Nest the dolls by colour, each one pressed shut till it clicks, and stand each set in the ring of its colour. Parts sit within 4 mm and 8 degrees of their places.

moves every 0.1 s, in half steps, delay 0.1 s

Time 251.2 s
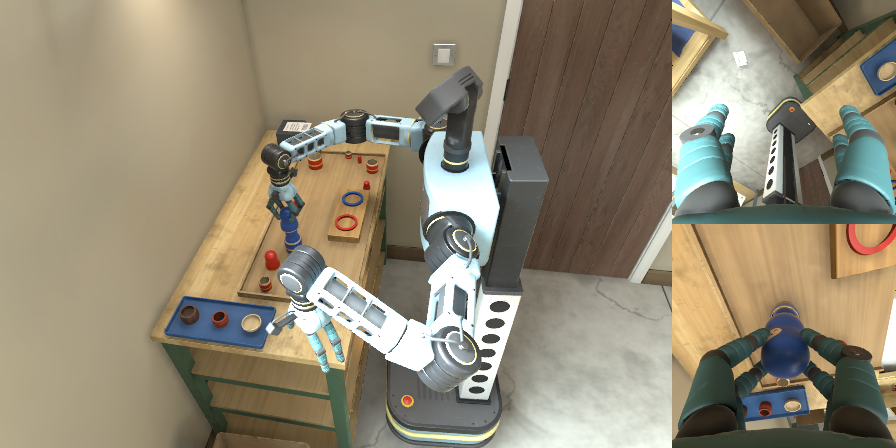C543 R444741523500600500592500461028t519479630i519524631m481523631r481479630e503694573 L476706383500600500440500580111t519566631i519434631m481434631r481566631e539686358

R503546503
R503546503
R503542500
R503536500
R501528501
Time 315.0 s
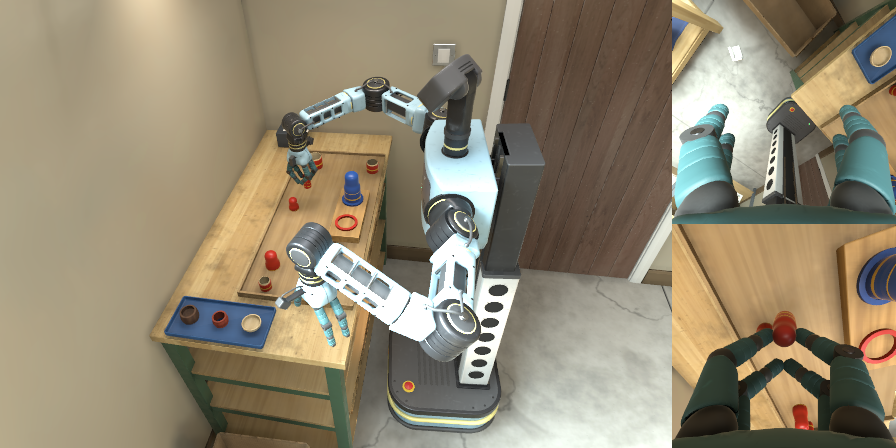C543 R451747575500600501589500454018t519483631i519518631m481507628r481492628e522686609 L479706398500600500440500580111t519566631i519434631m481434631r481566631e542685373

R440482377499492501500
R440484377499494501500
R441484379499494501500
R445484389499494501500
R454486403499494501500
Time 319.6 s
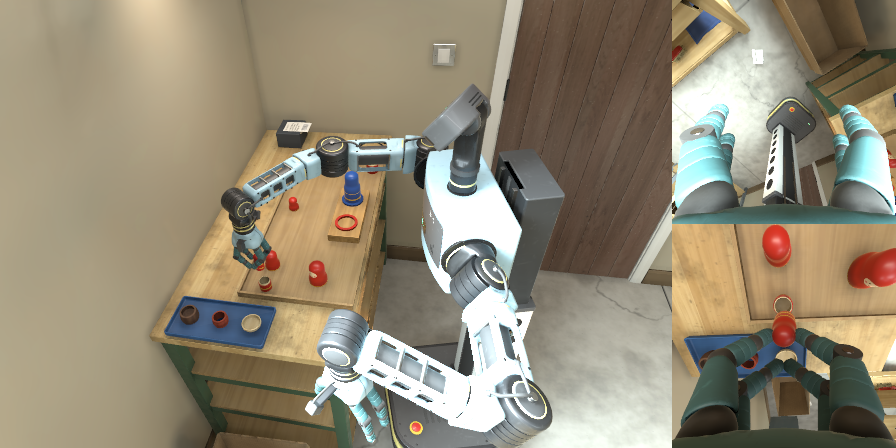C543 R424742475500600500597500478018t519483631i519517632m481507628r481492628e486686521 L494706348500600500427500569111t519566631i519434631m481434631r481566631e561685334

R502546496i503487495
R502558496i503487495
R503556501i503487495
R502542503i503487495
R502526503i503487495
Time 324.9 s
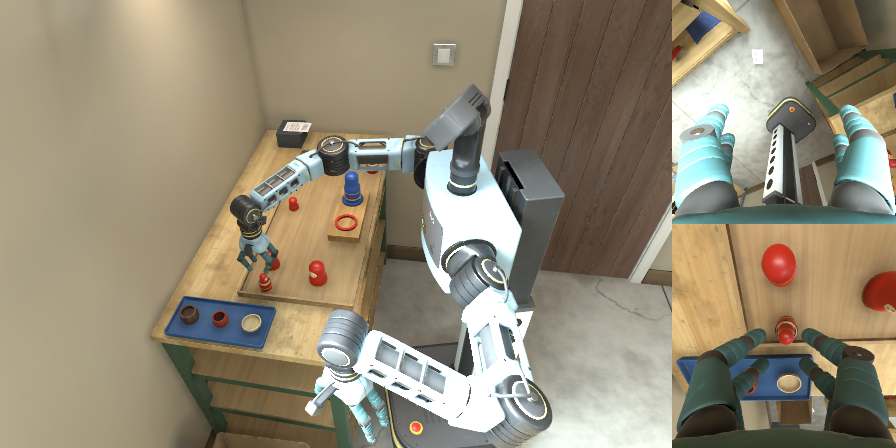C543 R425753485498600501597502478036t519474631i519526631m481525631r481475631e486691529 L494706348500600500427500569111t519566631i519434631m481434631r481566631e561685334

R524490638
R524500638
R524508638
R526512637
R524514638
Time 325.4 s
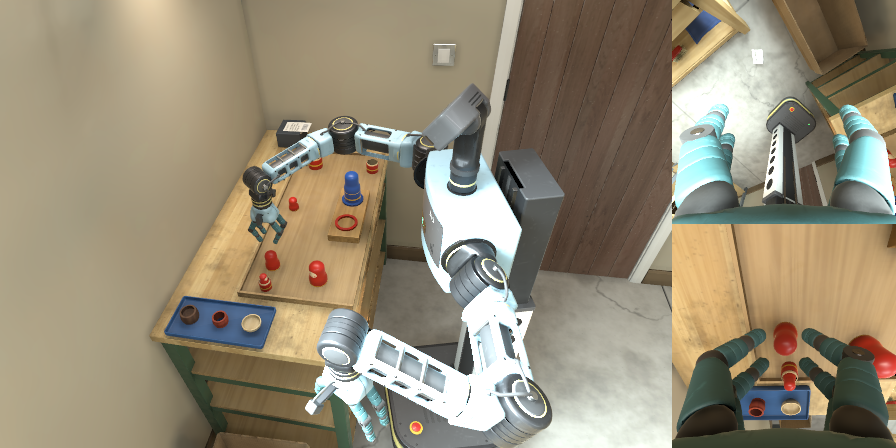C543 R430752514499600500597501478036t519474631i519526631m481525631r481475631e494689553 L494706348500600500427500569111t519566631i519434631m481434631r481566631e561685334

R524514638
R524514638499500498500
R525516636
R525516636
R525518636e542500539
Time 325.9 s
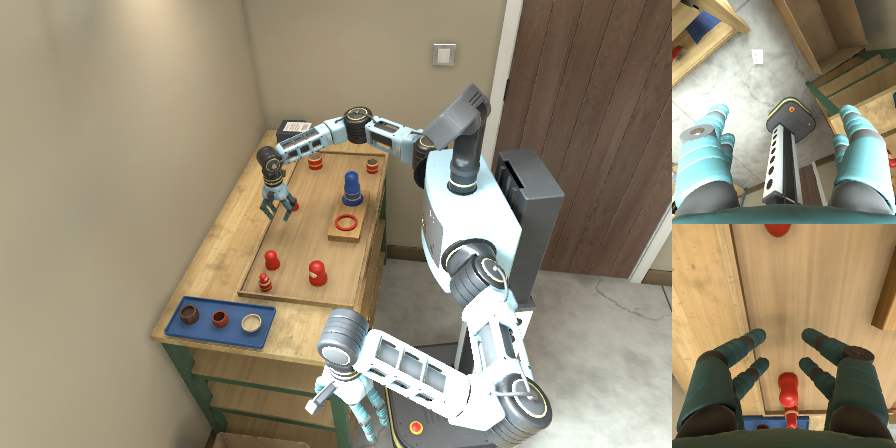C543 R435756544499600499597501478036t519474631i519526631m481525631r481475631e506691569 L494706348500600500427500569111t519566631i519434631m481434631r481566631e561685334

R524518634
R521520623
R521520609
R518522582
R512520557
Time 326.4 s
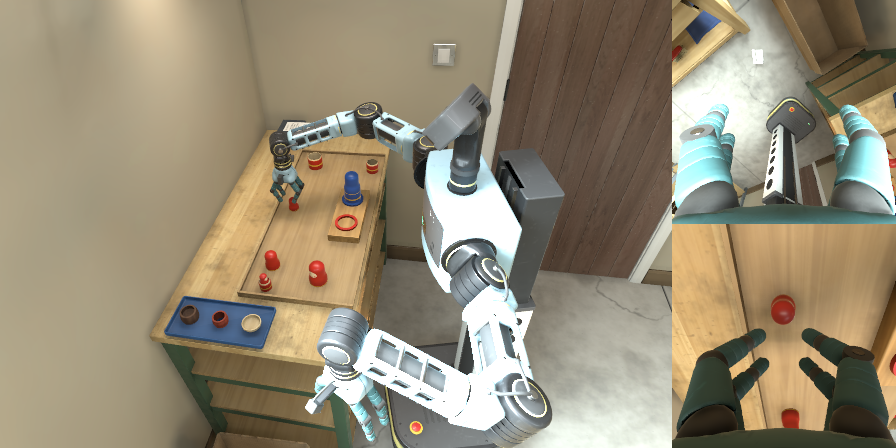C543 R439760571500600499597500478036t519474631i519526631m481525631r481475631e515691576 L494706348500600500427500569111t519566631i519434631m481434631r481566631e561685334

R507516532
R503508515
hold
hold
hold
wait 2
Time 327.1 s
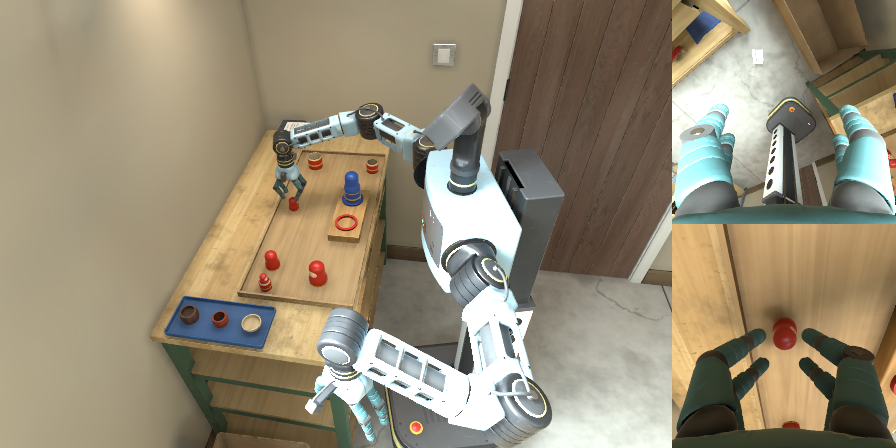C543 R440763577500600500597500478036t519474631i519526631m481525631r481475631e516693577 L494706348500600500427500569111t519566631i519434631m481434631r481566631e561685334

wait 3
R503498498
hold
hold
R502500499
hold
Rt500504500i500497500m500497500r500503500
R503506501t500505500i500495500m500496500r500505500
R503514501t500505500
R503524501t500505500i500495500m500496500r500505500
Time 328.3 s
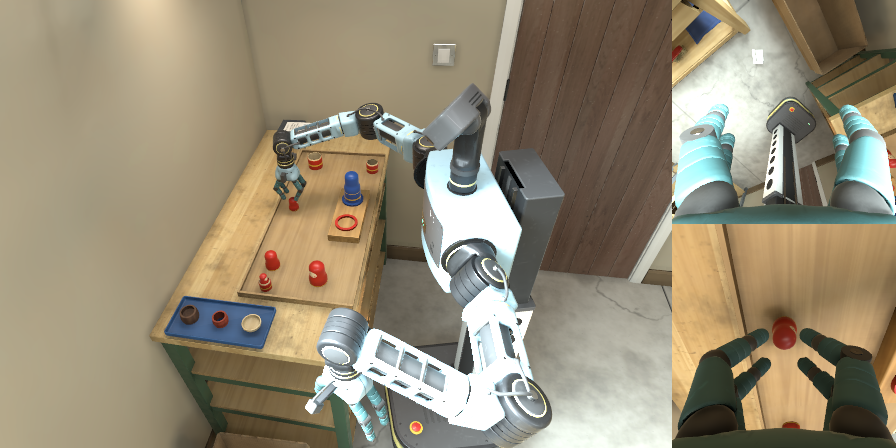C543 R440763576499600500597500478029t519478631i519523631m481523631r481478631e516693577 L494706348500600500427500569111t519566631i519434631m481434631r481566631e561685334

R503530501t500505500i500495500m500496500r500505500
R503534501t500505500i500495500m500496500r500505500
R502534499t500505500i500495500m500496500r500505500
R503526498t500505500i500495500m500496500r500505500
R502516499t500505500i500495500m500496500r500505500
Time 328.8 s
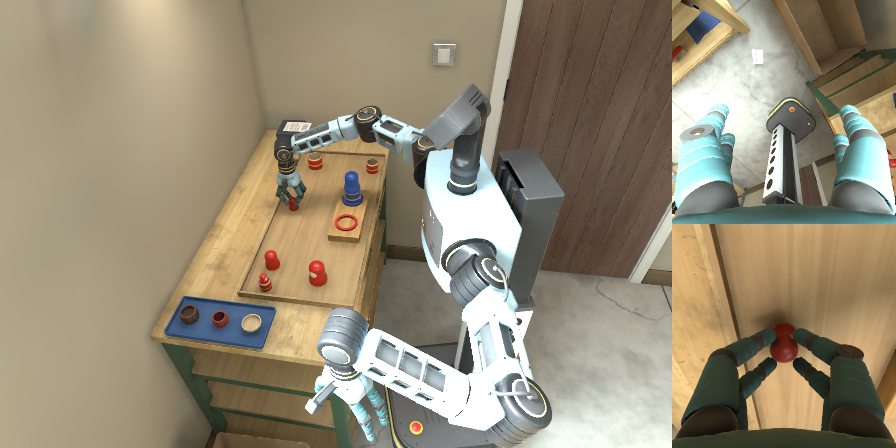C543 R441770576500600500597500478016t519484631i519517631m481518631r481484631e515695576 L494706348500600500427500569111t519566631i519434631m481434631r481566631e561685334

Rt500505500i500495500m500496500r500505500
R503502501t500505500i500498500m500496500r500505500
Rt500501499i500498499m500498499r500502499
Rt500504498i500492497m500493498r500507497
Rt500507496i500487494m500489495r500512494
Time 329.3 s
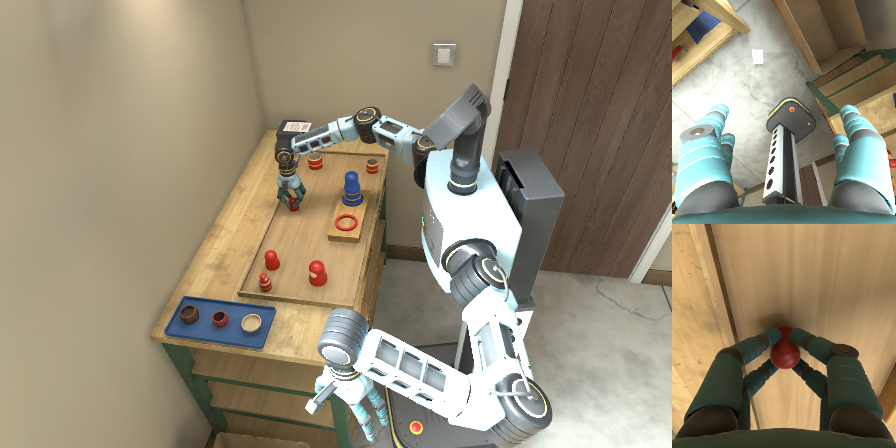C543 R441772576499600500597501478008t519489631i519513631m481514631r481488631e515695576 L494706348500600500427500569111t519566631i519434631m481434631r481566631e561685334

Ri500487494m500488495r500513494
Ri500489495
Rr500512495
R502494499
R502490499
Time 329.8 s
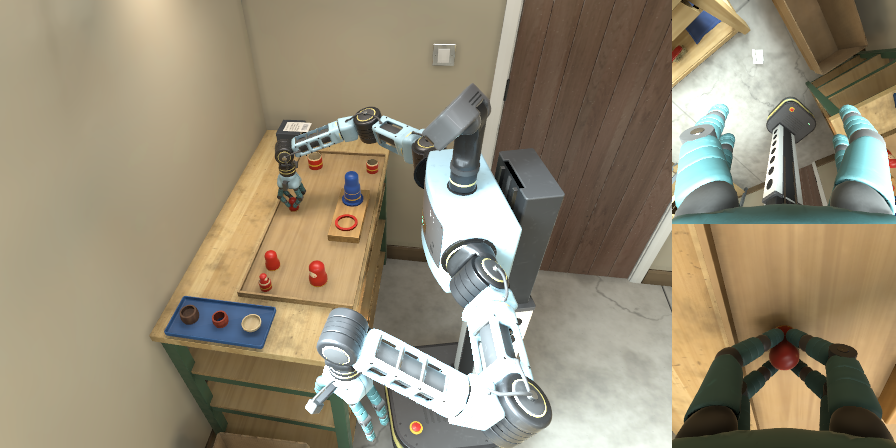C543 R441772576499600500597500478001t519492629i519510630m481513630r481489631e515695576 L494706348500600500427500569111t519566631i519434631m481434631r481566631e561685334

R501476497
R500464490
R497452468
R492448442
R487450414
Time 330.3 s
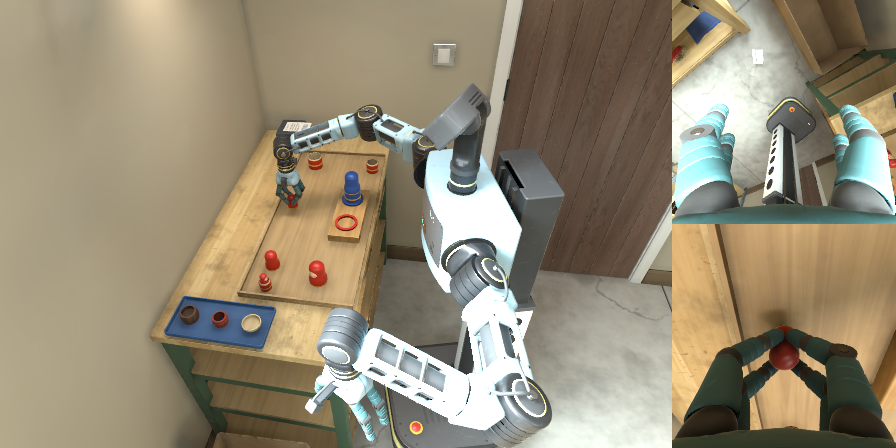C543 R440767574499600500597501478001t519493629i519510630m481513630r481489631e515694576 L494706348500600500427500569111t519566631i519434631m481434631r481566631e561685334

R484454392
R481462377e461484471
R481468373
R481474370
R481476370499500498500
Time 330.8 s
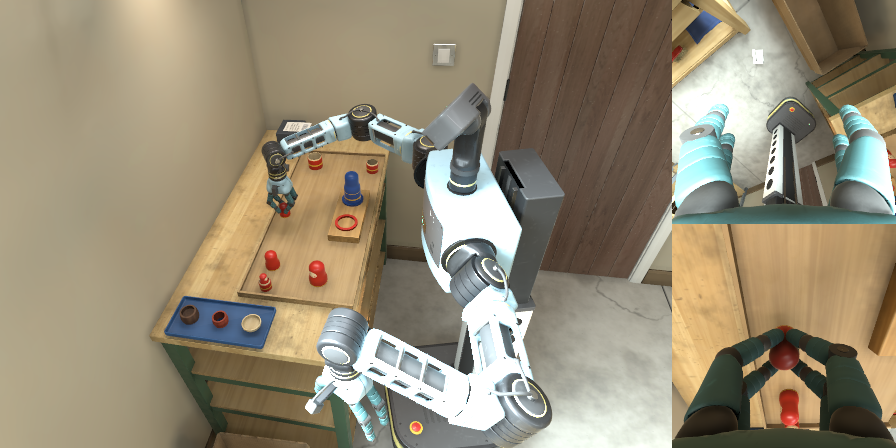C543 R436757549499600500597501478001t519493629i519510630m481513630r481489631e510691572 L494706348500600500427500569111t519566631i519434631m481434631r481566631e561685334

R481480370
R481480370
R481480370
R481480370
R481480370
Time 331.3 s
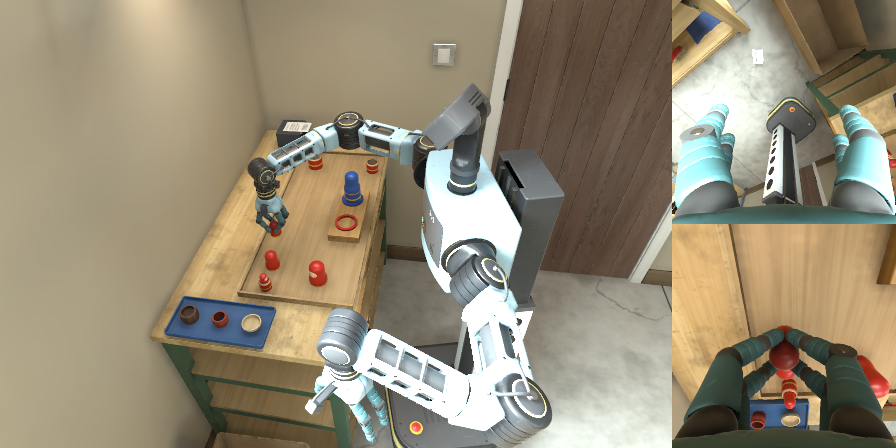C543 R431752521500600500597500478001t519493629i519510630m481513630r481489631e499690560 L494706348500600500427500569111t519566631i519434631m481434631r481566631e561685334

R481482370
R481486370
R481490370
R484498380
R485506394
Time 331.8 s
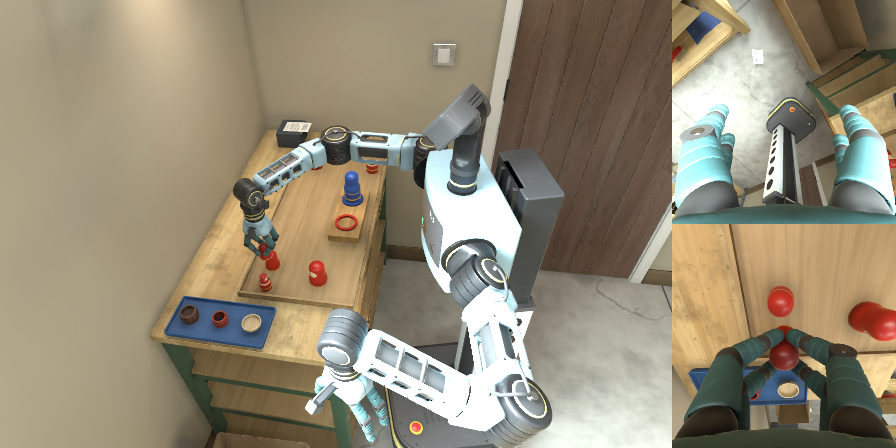C543 R427749492501600500597499478001t519493629i519510630m481513630r481489631e489689540 L494706348500600500427500569111t519566631i519434631m481434631r481566631e561685334

R490516425
R494524453
R498520479
R500512493
R502504499
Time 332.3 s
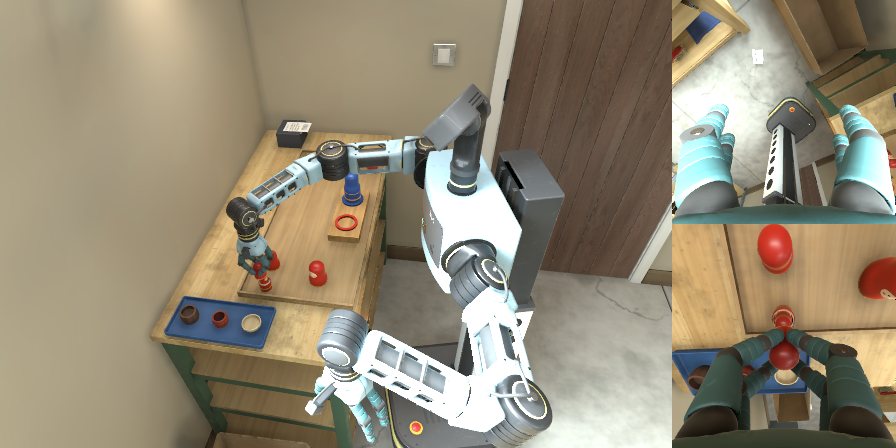C543 R424753478501600500597500478001t519493629i519510630m481513630r481489631e486691524 L494706348500600500427500569111t519566631i519434631m481434631r481566631e561685334

hold
hold
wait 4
R502498503
R503498505
hold
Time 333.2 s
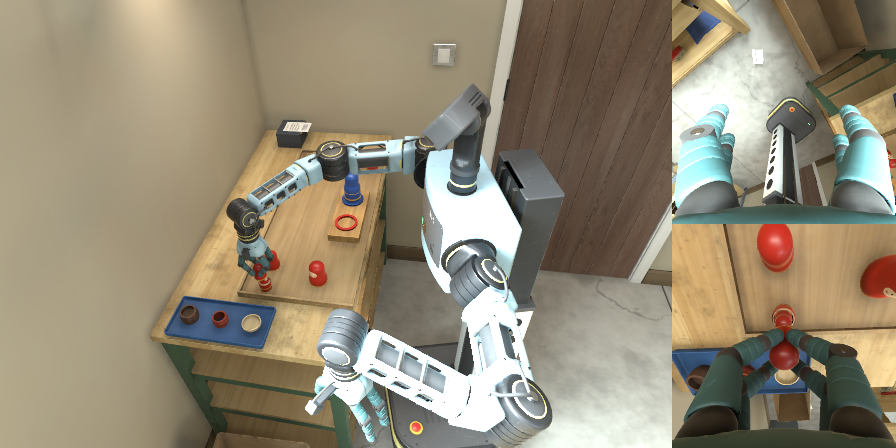C543 R424754478500600500597500478001t519493629i519510630m481513630r481489631e486692524 L494706348500600500427500569111t519566631i519434631m481434631r481566631e561685334

hold
hold
R503504512498500504500
R506508523497500507500
R506514527497500509500e503498544
